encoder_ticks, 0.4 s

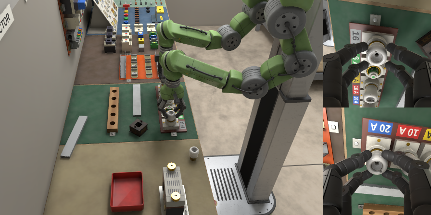R joints -10 -28 60 78 55 -142 -34, 413 -138 81, 0 0 -100, -16 99 0, 14, tips 19 -15 145, 18 15 145, -18 15 145, -18 -15 145. L joints -13 -31 66 73 128 137 -33, 413 117 83, 0 0 -100, 99 10 0, 29, tips 18 22 147, 18 -23 147, -18 -23 147, -18 23 147. Torso joints 812. Base. Camera 549 1083 927, -8 -76 -64, -100 8 2
1932,1726,2725,2940,2676,436,1663,14,19,-15,145,18,15,145,-18,15,145,-18,-15,145,1895,1696,2797,2876,3506,3610,1676,29,18,22,147,18,-23,147,-18,-23,147,-18,23,147,812,0,0,2048

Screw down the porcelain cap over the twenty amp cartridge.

1932,1717,2733,2938,2663,452,1717,0,19,-10,143,18,7,142,-18,9,143,-18,-7,142,1894,1702,2787,2884,3500,3619,1735,30,18,23,147,18,-23,147,-18,-22,146,-18,22,146,812,0,0,2048
